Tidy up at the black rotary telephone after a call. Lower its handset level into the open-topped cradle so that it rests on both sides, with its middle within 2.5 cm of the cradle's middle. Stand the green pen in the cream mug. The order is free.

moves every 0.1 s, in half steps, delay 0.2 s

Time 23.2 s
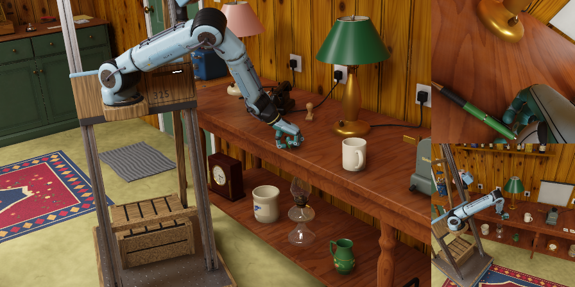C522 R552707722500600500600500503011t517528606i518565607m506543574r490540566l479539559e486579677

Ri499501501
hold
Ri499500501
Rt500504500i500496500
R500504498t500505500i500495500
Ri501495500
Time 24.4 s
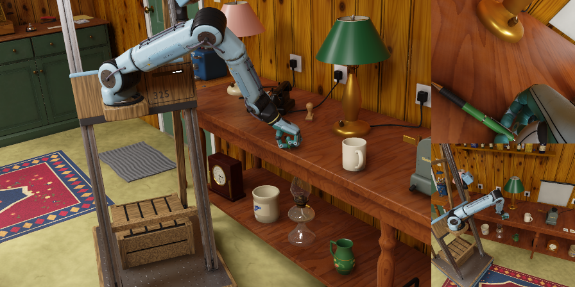C522 R552707722500600500600500503002t517534607i518557608m506543574r490540566l479539559e486579677

Rl501500497
Rt500504498i500497499m500500497r500500497
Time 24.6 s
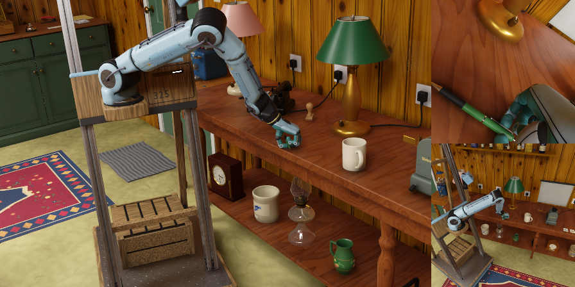C522 R552707722500600500600500503002t517533606i519557607m506543573r490540565l478539559e486579677

Rt500503499m500500497r500500497l501501497
Rm500500497r500500497
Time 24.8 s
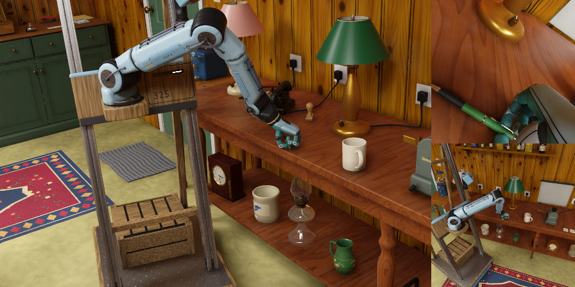C522 R552708722500600500600500503001t518534606i519557606m506543572r490540563l479539557e486579677

Rt500503499m500500497l500500498
Ri500497500m500500497r500501497l500500498
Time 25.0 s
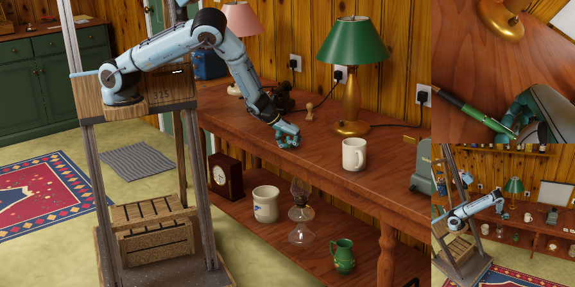C522 R552708722500600500600500503000t518534606i519556607m506543569r490540561l479540555e486579677

Rt500504499m500500497
Rl500501498
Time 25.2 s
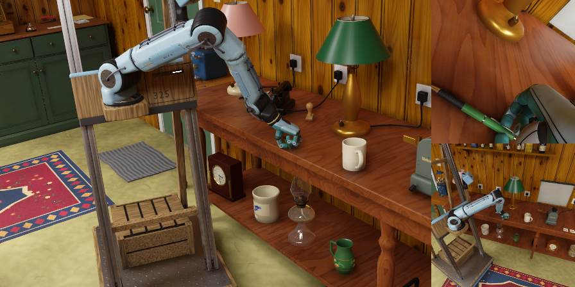C522 R552708722500600500600500503000t518535606i519556607m506543568r490540560l479540555e486579677

Rm500501498r500501499
R498500498
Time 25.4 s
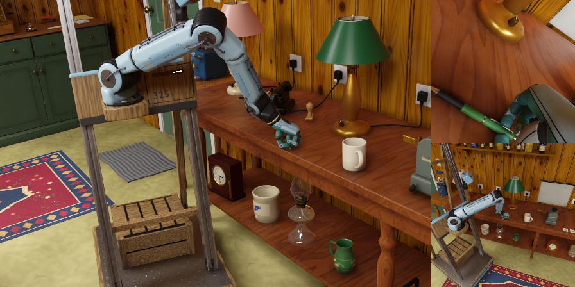C522 R552707722500600500600500503000t517535606i519556607m506544566r490541559l479540553e486579677

R498496498
R501480496
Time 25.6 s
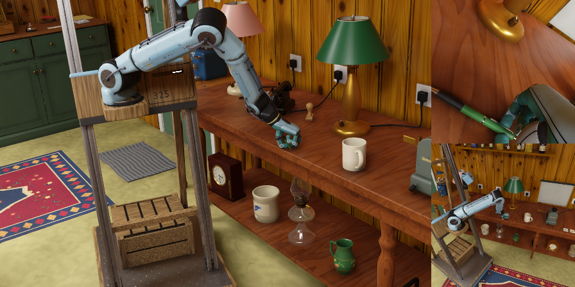C522 R552707722500600500600500503000t517535606i519556607m506544565r490541558l478541552e486579677

R503458494498500500500
R513428486490498498500
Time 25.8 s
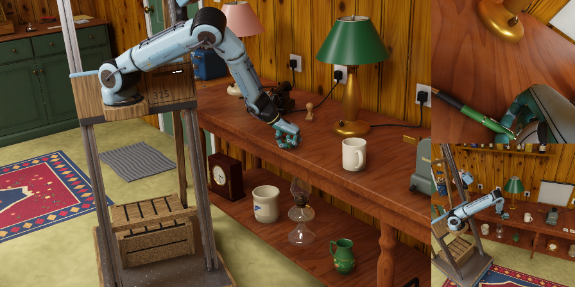C522 R552707722500600500600500503000t517535606i519556608m506544565r490542558l478541552e486579677

R521402475482496497500
R535392462472494495500
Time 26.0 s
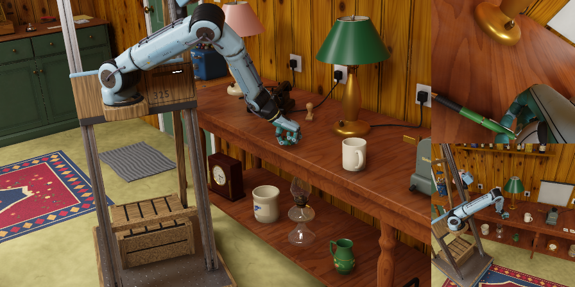C522 R553701721500600498600500503000t517535606i519556608m506544565r490542558l478541552e484573680

R546400447465492492500e473412584
R554414439459490491500e482436578
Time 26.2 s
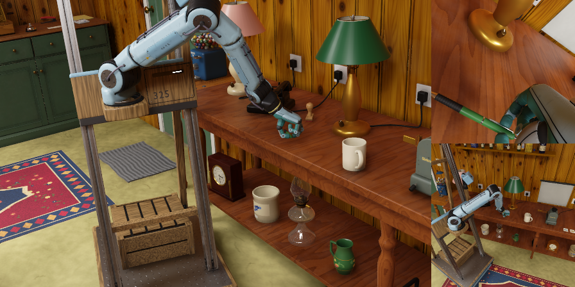C522 R555694719502600493600499504000t517535606i519556608m506544565r490542558l478541552e483568683

R556424435457488490500t501505498i501496499r500501499l500501500
R558428435455488490500
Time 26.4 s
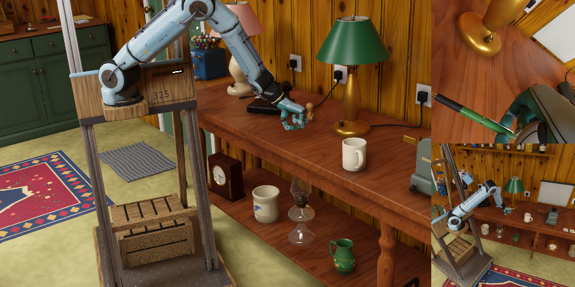C522 R560683713505598480600496508000t517535606i519556608m506544565r490542558l478541552e479557693

R558430435453488489500
R559432433453488489500
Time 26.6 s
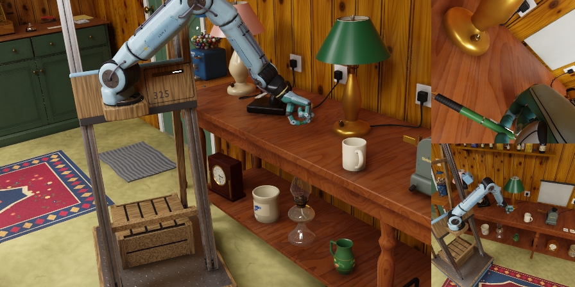C522 R566677707509594468599494512000t517535606i519556608m506544565r490542557l478541552e478554699

R557434433453488489500
R557438431455488490500
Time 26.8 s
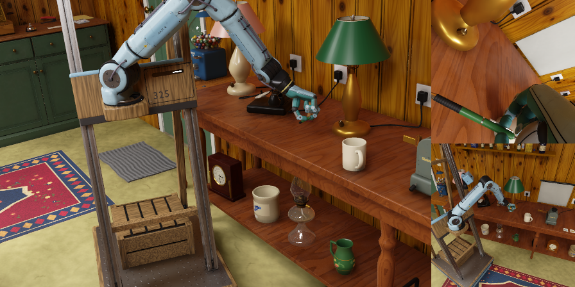C522 R571670701514588455598493517000t517535607i519555608m506544565r490543557l478541552e478552703

R557442431455488490500
R557446431455490490500
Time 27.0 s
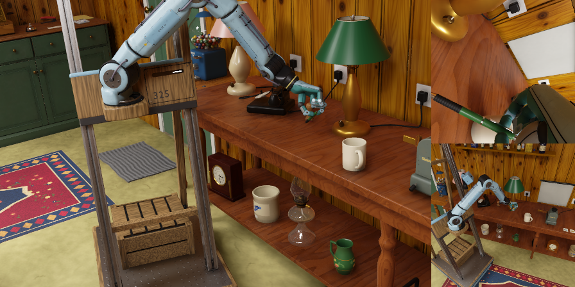C522 R575666696517583447598493520000t517535607i519555608m506544565r490543557l478541552e478552705

R557454433453490489500e515518507
R557462433453488489500e520524500
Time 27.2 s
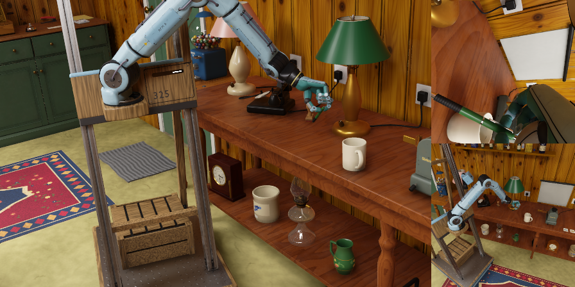C522 R580660690522575437597493525000t517535607i519555608m506544565r490543557l478541552e479552707

R558472429453488489500
R558478429455488488500
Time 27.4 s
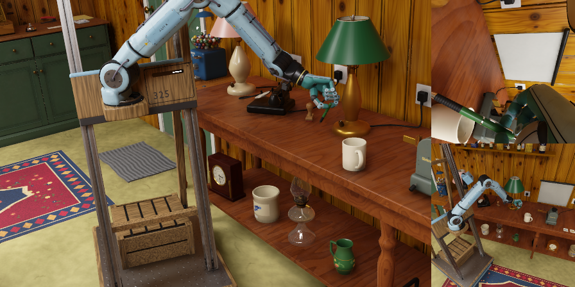C522 R587655683527562426595494530000t517535607i519555608m506544565r490543557l478541552e481554708

R557486431455488488500
R555492431455488488500
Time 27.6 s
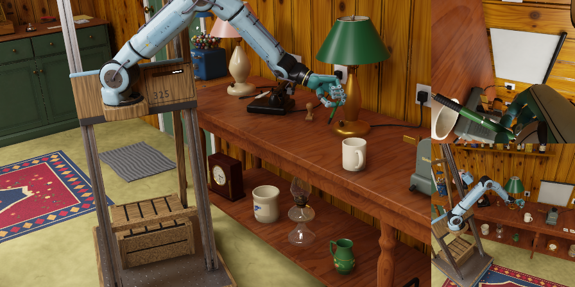C522 R591652678530553421594495533000t517535607i519555608m506544565r490543557l478541552e482556707

R553496432457488490500
R545502443465490492500
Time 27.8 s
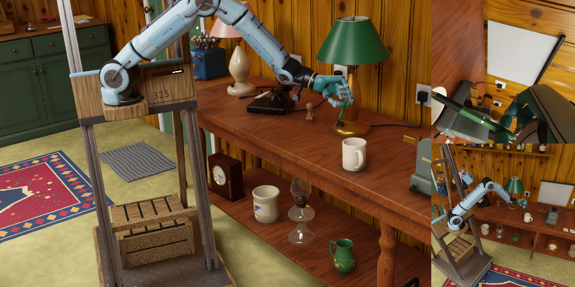C522 R596651672535541416593496537000t517535607i519555608m506544565r490543557l478541552e485560707

R534504455473492493500
R519504473483496495500
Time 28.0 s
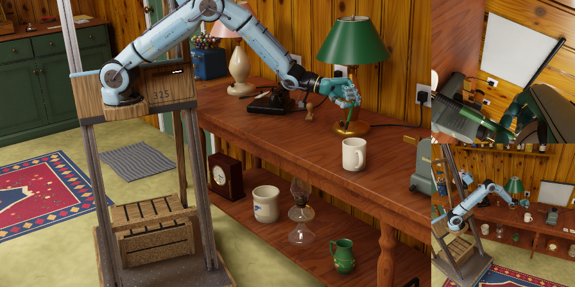C522 R601650666539529413592498540000t517535607i519555608m506544565r490543557l478541552e488564706

hold
R501502494
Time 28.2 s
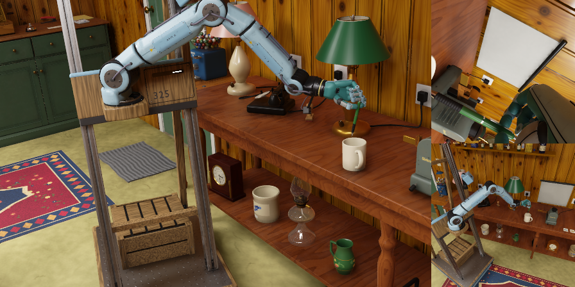C522 R605650663542520411591500542000t517535607i519555608m506544565r490543557l478541552e491570704

hold
hold
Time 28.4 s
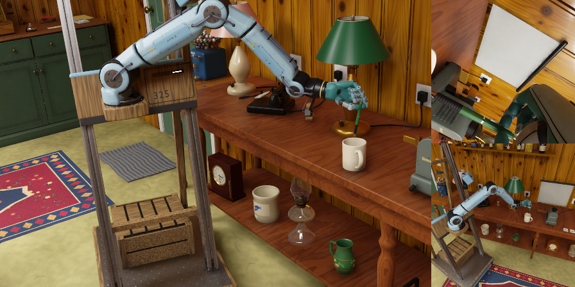C522 R605649662542519411591500542000t517535607i519555608m506544565r490543557l478541552e491570704

hold
hold
hold
R499502496
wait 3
R500512498
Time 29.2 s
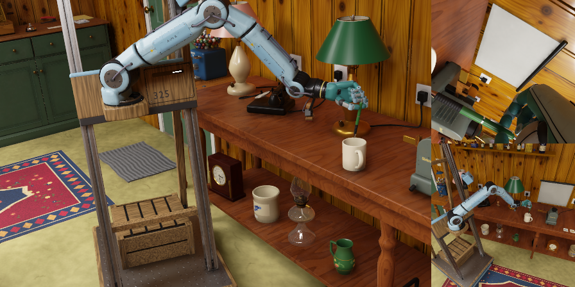C522 R605649662542519411591500542000t517535607i519555608m506544565r490543557l478541552e492570704

R500522498
R503542496
R505558497t502504498
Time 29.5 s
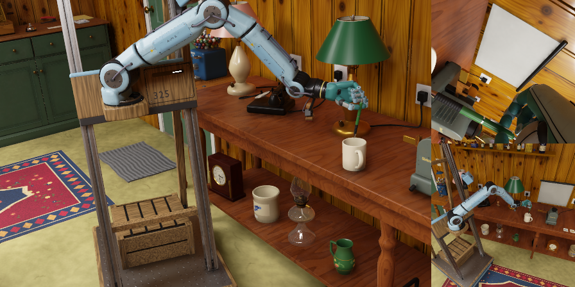C522 R605650662542519411591500542000t517535607i519555608m506544565r490543557l478541552e492571704

R507576497
R509582497
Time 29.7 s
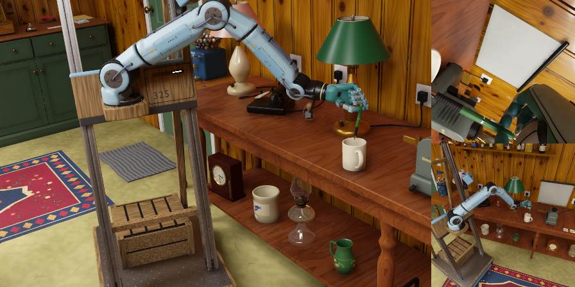C522 R605652662542519411591500542000t517535607i519555608m506544565r490543557l478541552e493572704

R509586497
R509582497
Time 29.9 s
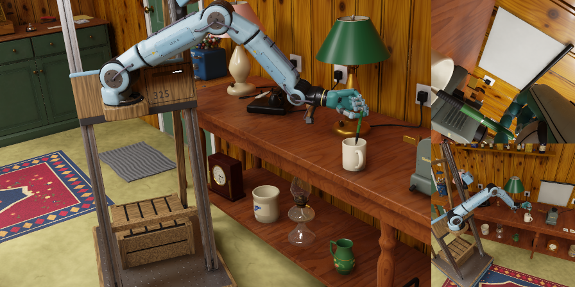C522 R606658662542519411591500542000t518535607i519555608m506544565r490543557l478541552e495577704

R507568497500498500500
R505550497
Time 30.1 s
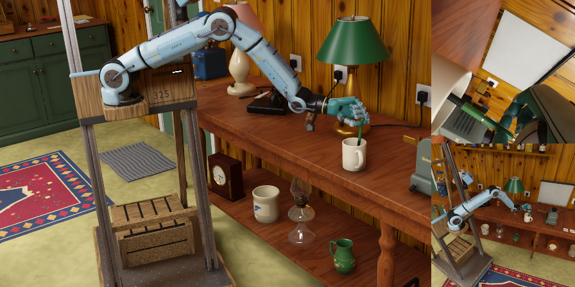C522 R607665662541519411591500542000t519535607i519555608m506544565r490543557l478541552e497583703

R502532498e505522493
R500520498
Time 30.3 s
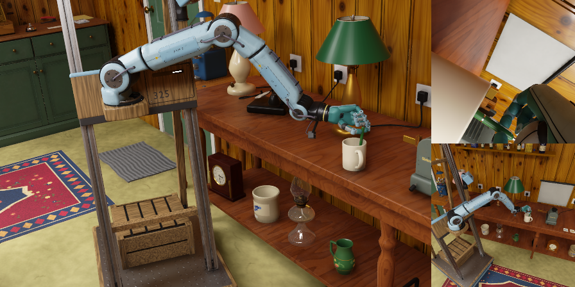C522 R608673662542519411590500543000t519535607i519555608m506544565r490543557l478541552e500589703

hold
hold
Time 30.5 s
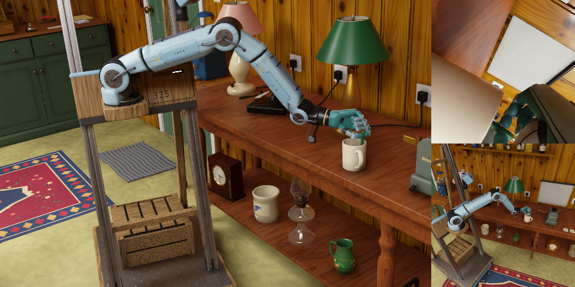C522 R608675662542519411590500543000t519535607i519555608m506544565r490543557l478541552e500591703

hold
hold
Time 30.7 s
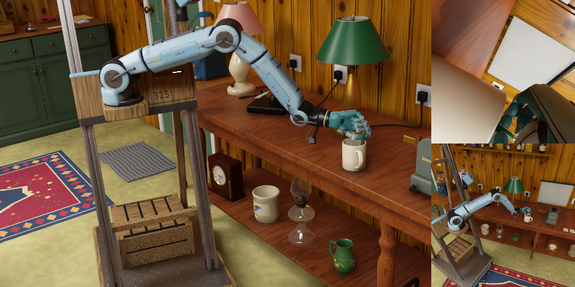C522 R608676662542519411590500543000t518535607i519555608m506544565r490543557l478541552e500591702

hold
hold
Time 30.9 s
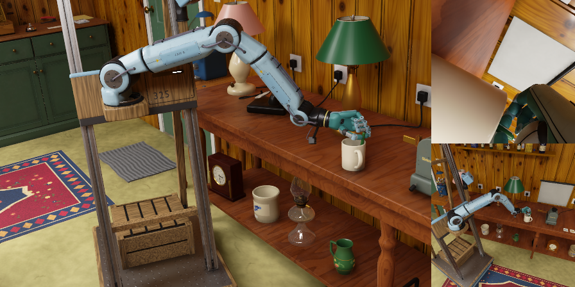C522 R608676662542519411590500543000t518535607i519555608m506544565r490543557l478541552e500591702

hold
Rt501504498i500497498
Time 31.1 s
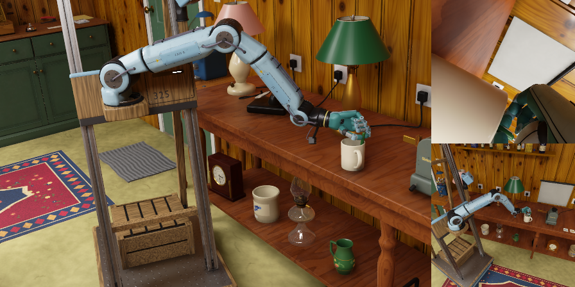C522 R608676662542519411590500543000t518535607i519555608m506544565r490543557l478541552e500591702

Rt500502499i500499499
Rt500499500i500501500
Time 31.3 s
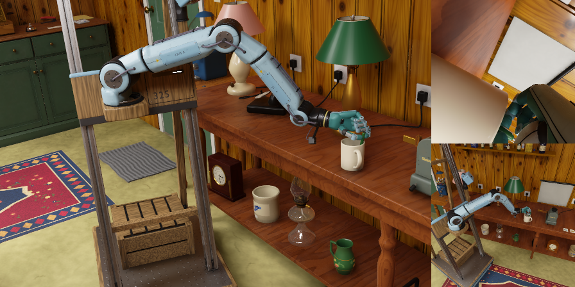C522 R608676662542519411590500543000t518535607i519555608m506544565r490543557l478541552e500591702

hold
Ri500501500
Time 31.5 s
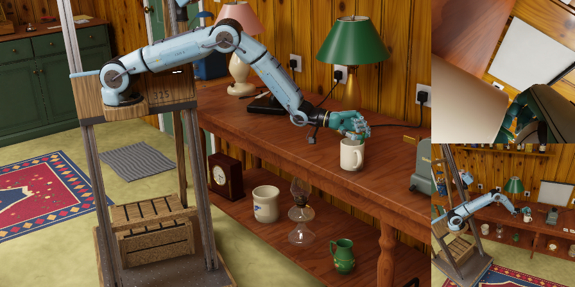C522 R608676662542519411590500543001t518534607i519556608m506544564r490543557l478541552e500591702

Rt500499500i500501500
Rt501497500i500503500
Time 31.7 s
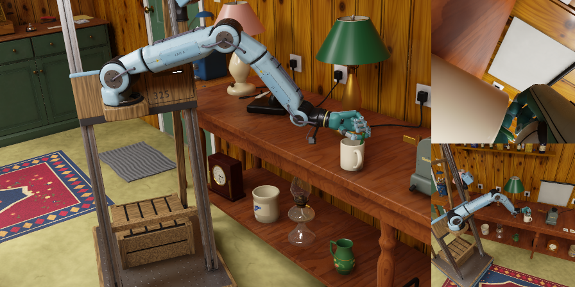C522 R608676662542519411590500543002t518534607i519556608m506544565r490543557l478541552e500591702

Rt500493501i499507500m500500502r500499502l500499501
Rt500492501i499509500m500499505l500500503
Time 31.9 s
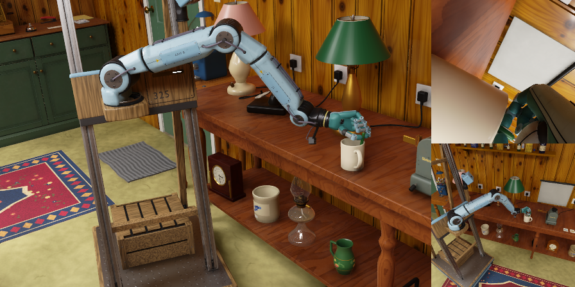C522 R608676662542519411590500543003t518533607i519557608m506544564r490543557l478541552e500591702

Rt499496500i499507500m500500506r500497504l501498505
Rt499500499m500500506r500497504l500500503
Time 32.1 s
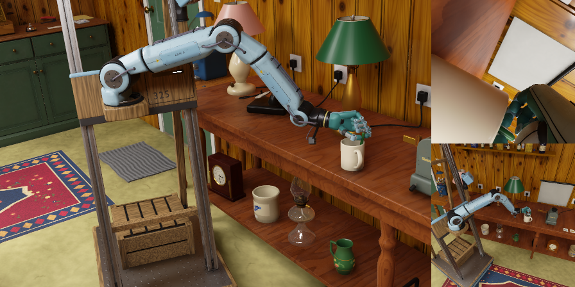C522 R608676662542519411590500543007t518530607i519560608m506544565r490542558l478541552e500591702

Rm500500505l500500502
Rr500500502l500500502
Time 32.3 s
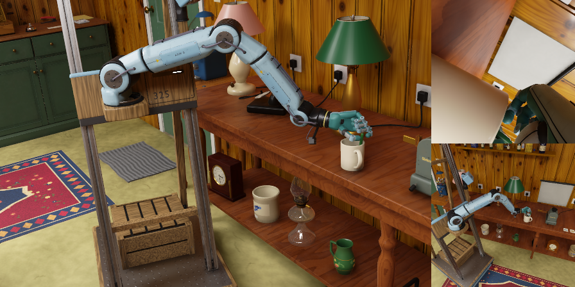C522 R608676662542519411590500543014t518526607i518566608m506544569r490541560l478541555e500591702

R498498502r500500502
R495494507r500501503l501499502
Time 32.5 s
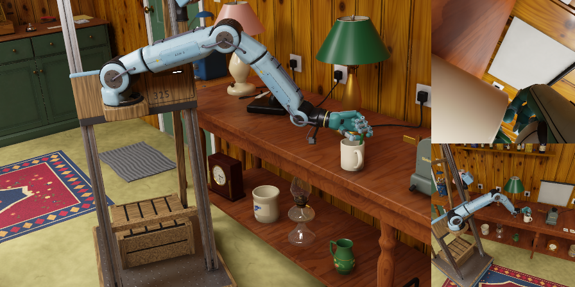C522 R608676662542519411590500543013t517527607i518567608m506544572r490539562l478540557e500591702

R486482520r500500502
R478470531r500501501
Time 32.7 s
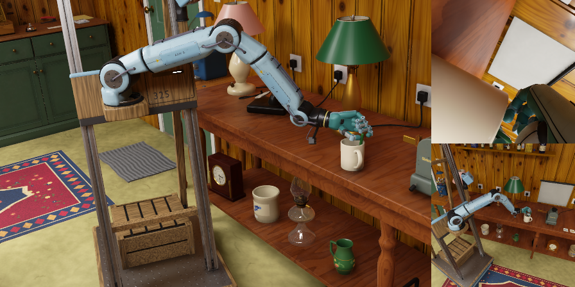C522 R608676662542519411590500543013t517527606i518567608m506544574r490539563l478540558e500591702

R460458542r500501501
R445452547
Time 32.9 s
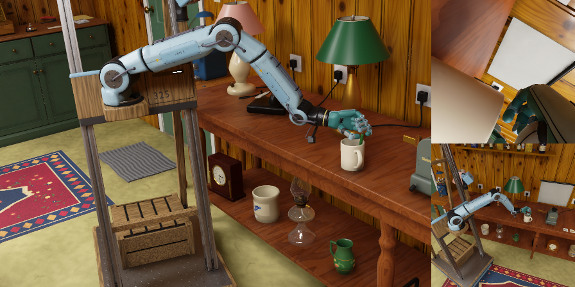C522 R607675663542519411590500543013t517527606i518567608m506544574r490539565l479540559e500590703

R430450548
R423454543
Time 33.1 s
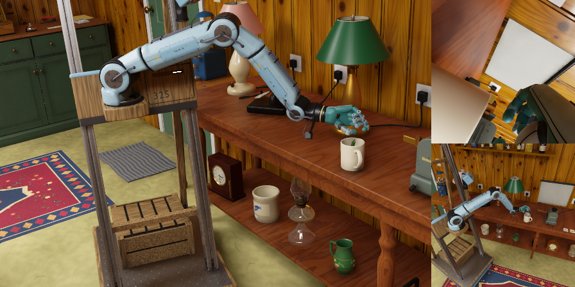C522 R605671666542519411590500543013t517527606i518567608m506544574r490540566l479539559e498585704

R433464533
R449476521
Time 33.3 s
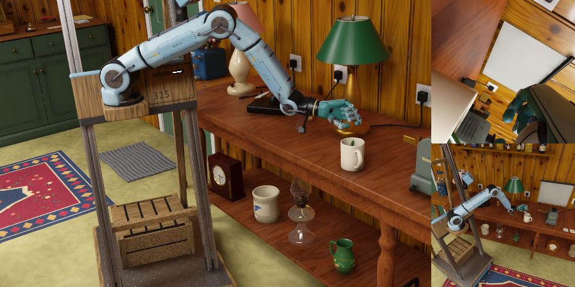C522 R597666672543519412590500543013t517527606i518567608m506544574r490540566l479539559e494574708

R472488511
hold
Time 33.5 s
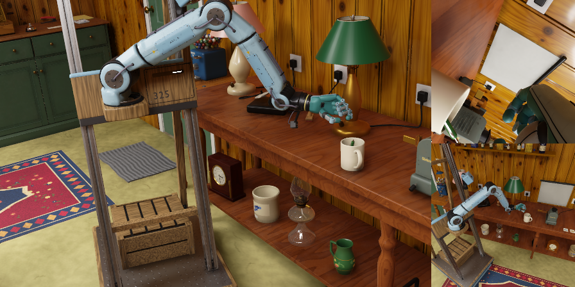C522 R592663674543519412590500543013t517527606i518567608m506544574r490540566l479539559e493572708

hold
hold
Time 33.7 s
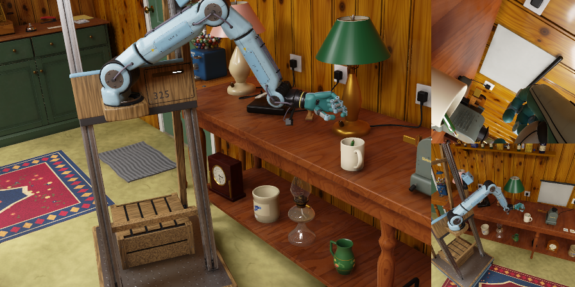C522 R589661676543519411590500543013t517527606i518567608m506544574r490540566l479539559e491569709

hold
hold
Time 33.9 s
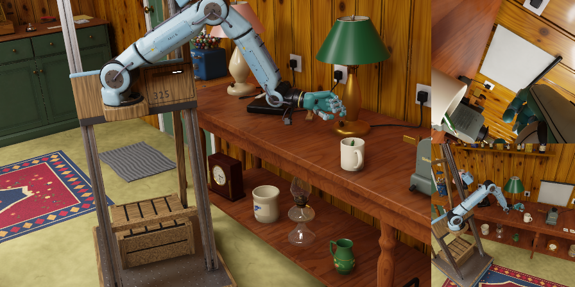C522 R589661676542519411590500543013t517527606i518567608m506544574r490540566l479539559e491568709

hold
R498502498
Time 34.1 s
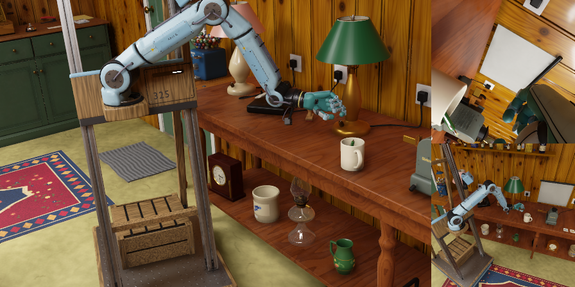C522 R589661676542519411590500543013t517527606i518567608m506544574r490540566l479539559e491568709

hold
hold
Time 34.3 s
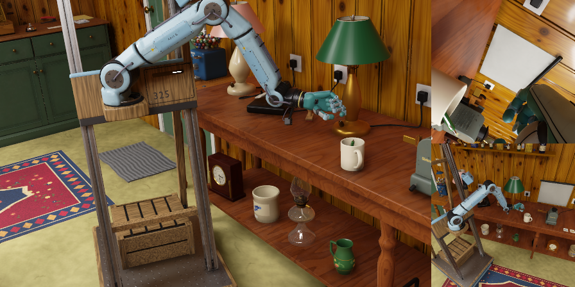C522 R589661676542519411590500543013t517527606i518567608m506544574r490540566l479539559e491568709

hold
hold
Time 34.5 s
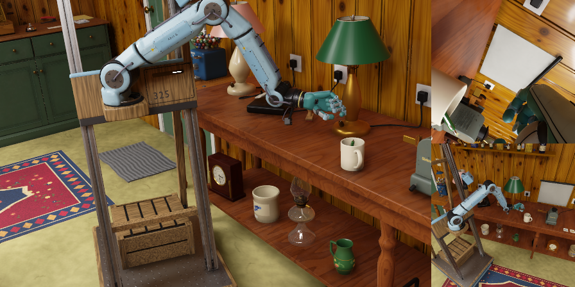C522 R589661676542519411590500543013t517527606i518567608m506544574r490540566l479539559e491568709

done
